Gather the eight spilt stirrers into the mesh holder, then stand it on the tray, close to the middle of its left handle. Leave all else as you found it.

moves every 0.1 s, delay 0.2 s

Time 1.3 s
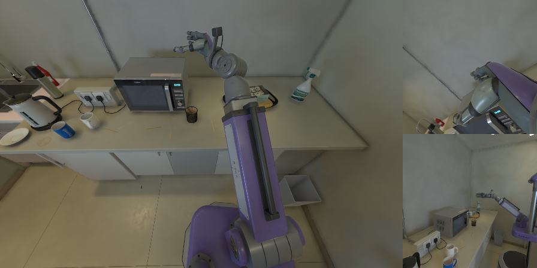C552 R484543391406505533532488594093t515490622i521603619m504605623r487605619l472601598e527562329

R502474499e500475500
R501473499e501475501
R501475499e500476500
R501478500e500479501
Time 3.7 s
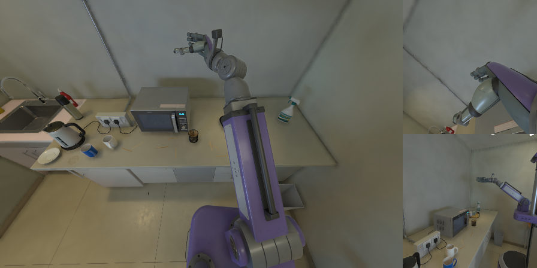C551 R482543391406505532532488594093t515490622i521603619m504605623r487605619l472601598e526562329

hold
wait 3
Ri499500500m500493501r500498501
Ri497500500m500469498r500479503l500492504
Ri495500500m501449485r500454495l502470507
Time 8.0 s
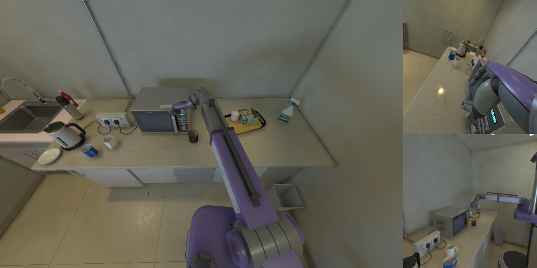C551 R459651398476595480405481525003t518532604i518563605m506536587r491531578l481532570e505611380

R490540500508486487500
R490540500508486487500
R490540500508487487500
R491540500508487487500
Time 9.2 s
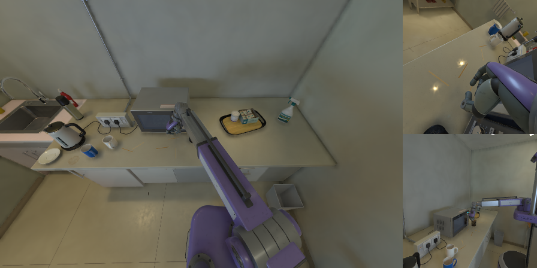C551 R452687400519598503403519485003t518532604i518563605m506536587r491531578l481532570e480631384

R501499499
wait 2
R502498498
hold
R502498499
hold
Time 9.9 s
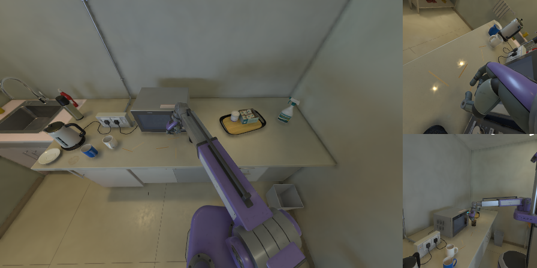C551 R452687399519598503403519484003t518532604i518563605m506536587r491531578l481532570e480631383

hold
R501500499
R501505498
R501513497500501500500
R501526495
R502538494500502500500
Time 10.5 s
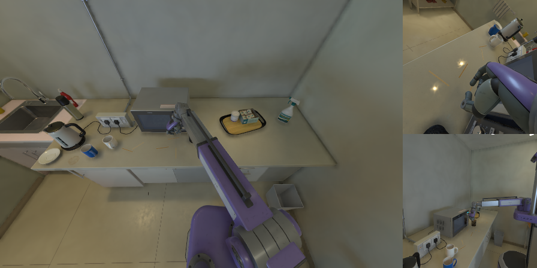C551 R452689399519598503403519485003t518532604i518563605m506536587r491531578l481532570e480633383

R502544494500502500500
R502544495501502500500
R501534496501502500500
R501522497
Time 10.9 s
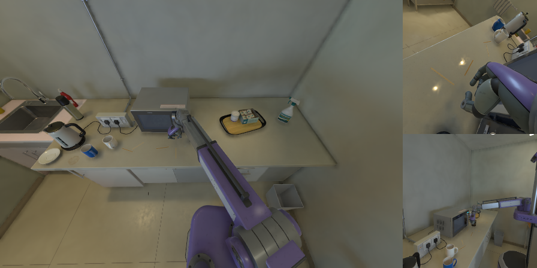C551 R452702398519598502403519487003t518532604i518563605m506536587r491531578l481532570e480643382

R501509498
R501502499
hold
hold
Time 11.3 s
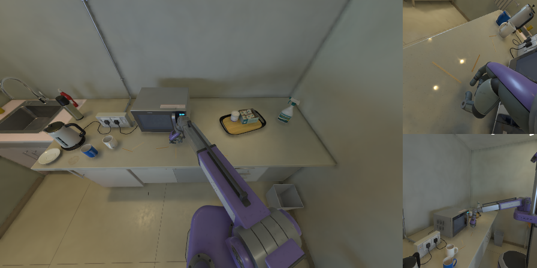C551 R452712397519598502403519489003t518532604i518563605m506536587r491531578l481532570e480652380

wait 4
R499502495
R498505490
R497511483
R497514480
R497516483
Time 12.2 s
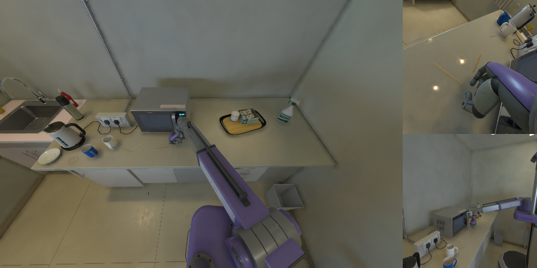C551 R452713395519598502403519488003t518532604i518563605m506536587r491531578l481532570e480653379

R499514489499500501500
R500510495
R500507498
hold
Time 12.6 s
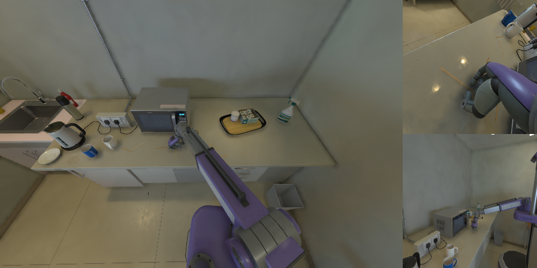C551 R450720389519598502402519488003t518532604i518563604m506536587r491531578l481532570e479659373

hold
Ri499504503
Ri499505504
hold
Rt500503500i500500503
Rt500505500i500498502
hold
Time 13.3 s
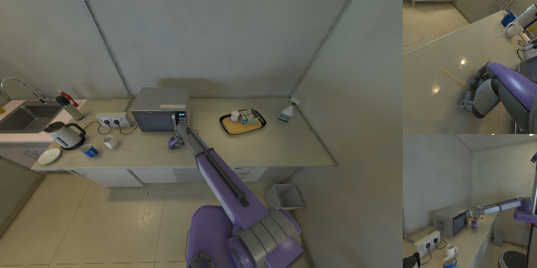C551 R450721389518598501402518489002t518532604i519561602m506536587r491531578l481532570e479659374

Rt500504500i500497501
Rt500503500i500497501
Rt500503500
Rt500503500i500497501
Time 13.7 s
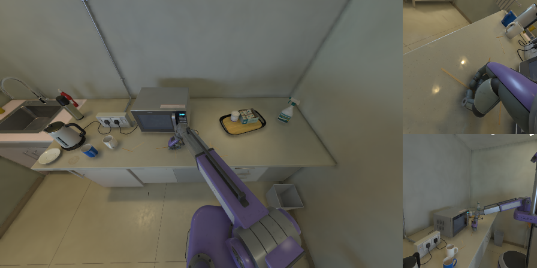C551 R450721389518598501402518488000t518537604i520556601m506536587r491531578l481532570e479659373

Rt500503501
Rt500503501
Rt500499500
Rt500502498i500497498m500499497r500499497l501500498
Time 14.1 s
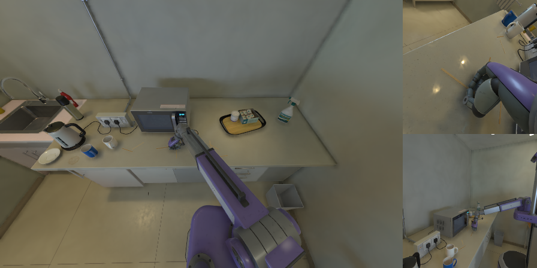C551 R450721389518598502402518488000t518539604i520553602m506536587r491531578l481532570e479659373

Rm500498496r500499496l502499496
R502499500t500503499m500498496r500499496
R502495500m500498496r500499496l502500496
R501490500m500498496r500499496l501500496
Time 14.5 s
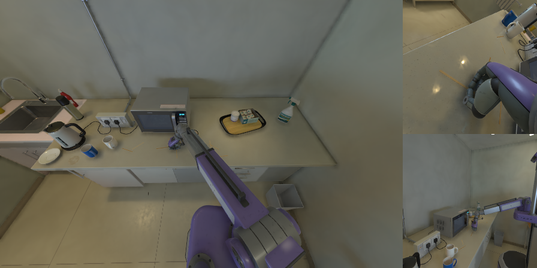C551 R450721389518598502402519488000t518539603i520552602m506535584r491531576l482531567e479659373

R500485499t500504498i500498499m500498496r500499496
R501481499m500499496r500499496l501500497
R501477499m500499496r500499496l501500497
R501479500
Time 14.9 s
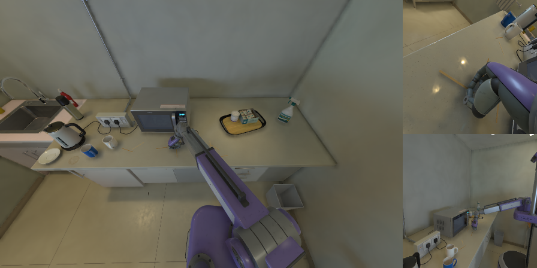C551 R450717388519598502402519488000t518539604i520552601m507533579r492529572l483531563e479655373

Rm500500497r500500497
R501496500
hold
Rm500500499r500500497
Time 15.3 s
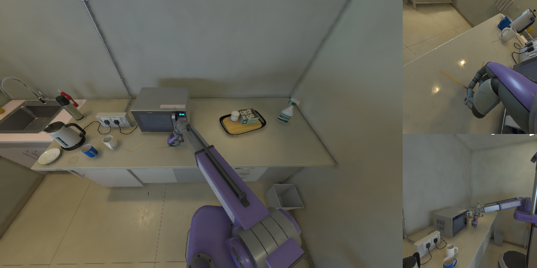C551 R450711389519598502402519488000t518539604i520552601m507533575r492529568l483531560e479651373

R501499499501500500500
R503497501503501499500
R505494503505503499500
R510489506509505498500
R514485508513507497500
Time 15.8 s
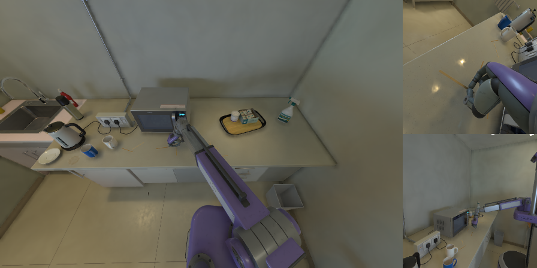C551 R451710389519598504403520490000t518539604i520552601m507533575r492529567l483531559e480650372

R517482509516509496500
R517480510518510495500
R517479511519510495500
R517479511519510495500
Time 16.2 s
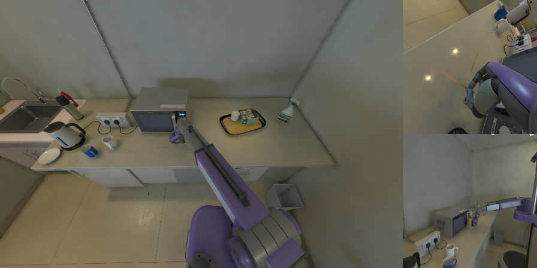C551 R457704394526594521403525506000t518539604i520552601m507533575r492529567l483531559e483644363

R518479511519510495500
R517479511519510495500
R517479511519510495500
R517479512519510495500
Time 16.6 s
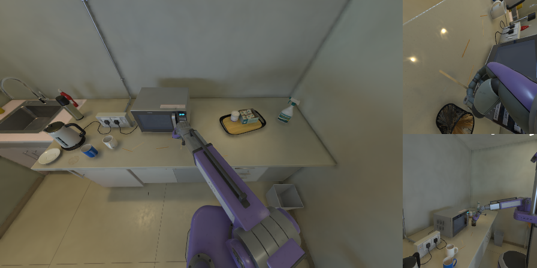C551 R464695399536585539407527526000t518539604i520552601m507533575r492529567l483531559e485639354

R518480512519510495500t501505497i500498500r500501498
R518480512519510495500
R518480513519510495500
R518481513519510495500
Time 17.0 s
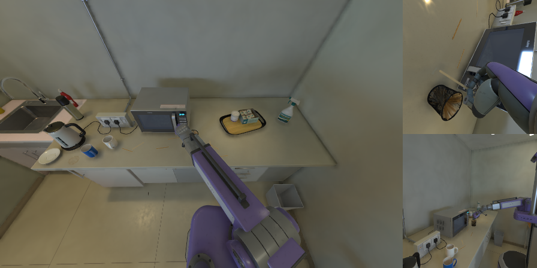C551 R471688404546572552413525543000t518539604i520552602m507533575r492529567l483531559e485638348

R518482514519510495500
R519483514519510495500
R520485515519510494500
R521487515519511494500
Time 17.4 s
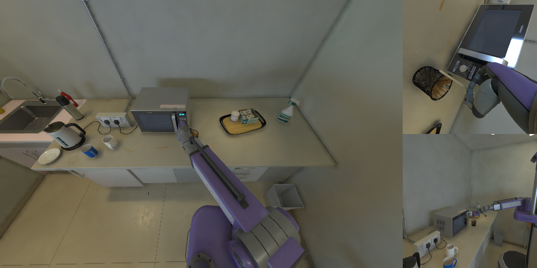C551 R478680410558555561421517559000t518539604i520552603m507533574r492530567l483531559e485640344

R520490515518510495500
R518493514517509496500
R514496511513506497500
R509499507508504498500
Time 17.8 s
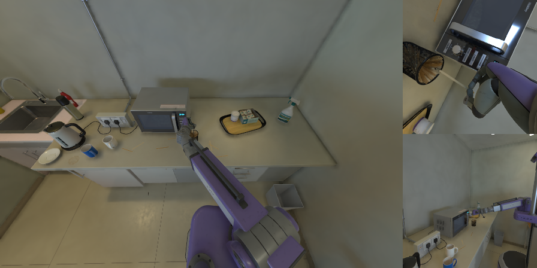C551 R487675417570533563432504573000t518539604i520552603m507533574r492530567l483531559e485647345

R505500503504502499500
hold
hold
hold
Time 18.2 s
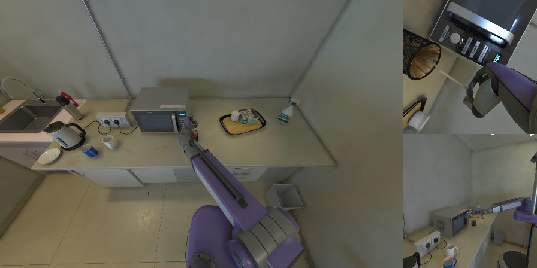C551 R489674419573527563435500576000t518539604i520552603m507533574r492530567l483531559e484650346

hold
hold
R502500500
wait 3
R500503498
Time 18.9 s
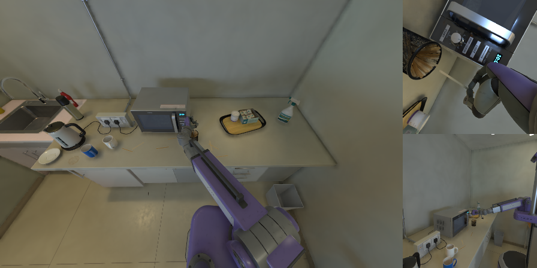C551 R490675419573527563435500576000t518539604i520552603m507533574r492530567l483531559e485650346

R499507497
R498515496
R497521495
R496526494
R496528494
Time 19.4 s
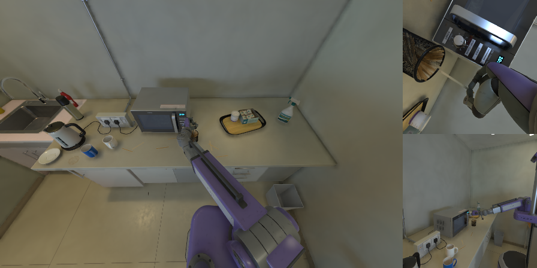C551 R489678418573527563435500576000t518539604i520552603m507533574r492530567l483531559e484653346

R496527494
R497525494
R497519495
R498512497
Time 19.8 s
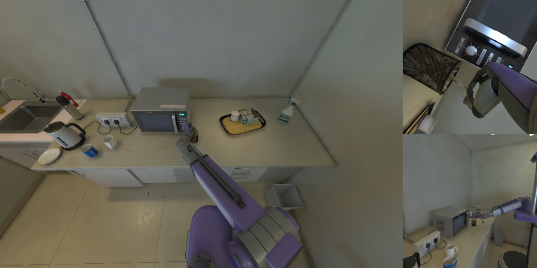C551 R487690415573527563435500576000t518539604i520552603m507533574r492530567l483531559e482665344

R500505498
R501501499
hold
hold
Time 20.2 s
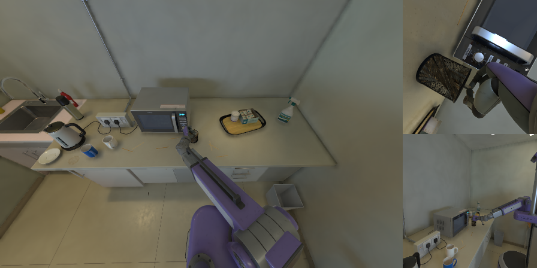C551 R486695414573527563435500576000t518540604i520553603m507533574r492530567l483531559e481667343

hold
hold
hold
hold
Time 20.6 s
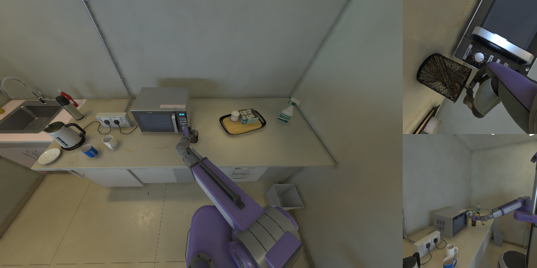C551 R486695414573527563435500576000t518540604i520553603m507533574r492530567l483531559e481667343

hold
hold
hold
hold
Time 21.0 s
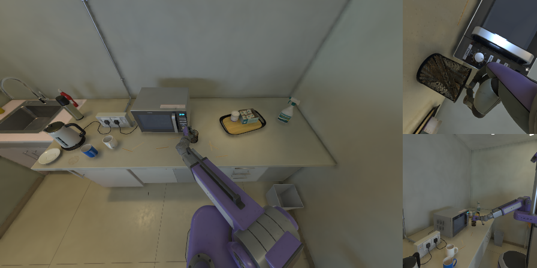C551 R486695414573527563435500576000t518540604i520553603m507533574r492530567l483531559e481667343

Ri501497498
hold
hold
hold
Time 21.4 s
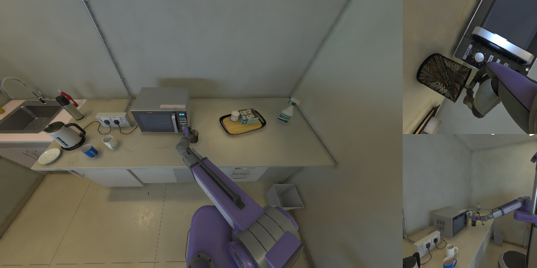C551 R486695414573527563435500576000t518540604i520552603m507533574r492530567l483531559e481667343

hold
hold
hold
hold
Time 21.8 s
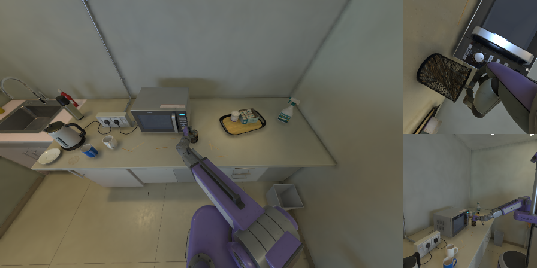C551 R486695414573527563435500576000t518540604i520552602m507533574r492530567l483531559e481667343

hold
hold
hold
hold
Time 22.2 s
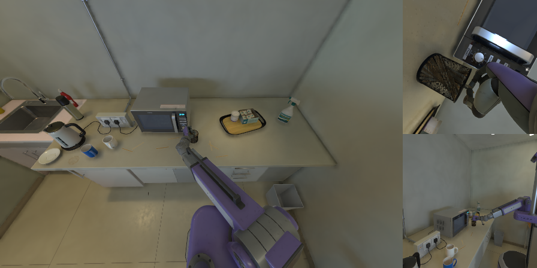C551 R486695414573527563435500576000t518540604i520552602m507533574r492530567l483531559e481667343

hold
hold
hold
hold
